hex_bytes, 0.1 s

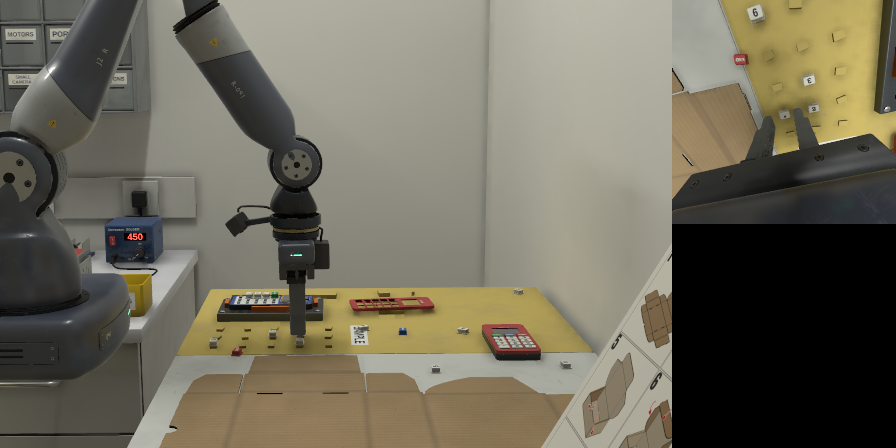R -55 358 1283, 1 100 0, -5 0 100, 28. Base. Camera 393, 0 17 99, 100 1 0

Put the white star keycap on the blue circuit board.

80580581780080281BBE0800800800
